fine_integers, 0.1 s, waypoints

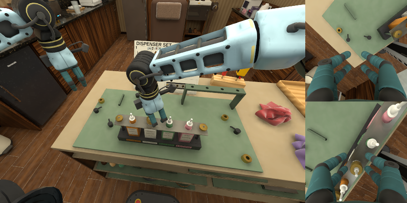R 393 38 169, 7 -13 -99, -85 -53 1, 41, tips 18 -28 131, 19 28 131, -19 29 131, -19 -29 131. L 446 347 259, 0 0 -100, -65 -76 0, 23, tips 19 19 131, 19 -20 131, -19 -20 131, -19 20 131. Base. Camera 132 13 549, 66 9 -74, 13 -99 0
39272,3817,16934,26732,-14846,1941,4055,1848,-2848,13116,1857,2827,13097,-1857,2893,13101,-1857,-2889,13118,44561,34698,25876,-29474,10785,67,2274,1859,1926,13126,1857,-1968,13103,-1857,-1956,13096,-1857,1961,13090,0,0,0

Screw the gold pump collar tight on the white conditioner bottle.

39811,4269,16873,29304,-9568,2180,4075,1849,-2862,13119,1857,2850,13102,-1857,2938,13100,-1857,-2989,13155,44577,34661,25881,-29425,10842,76,2193,1859,1922,13157,1857,-1974,13098,-1857,-2011,13109,-1857,1936,13083,13,-5,14
